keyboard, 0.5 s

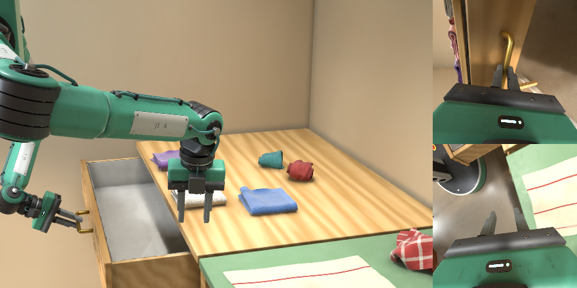R -46 526 1194, -6 99 16, 100 5 8, 40. L -420 797 1759, 86 46 23, -44 89 -13, 12. Base. Camera 846, 0 30 95, 100 0 0

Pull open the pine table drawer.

L> a12 s3 x6
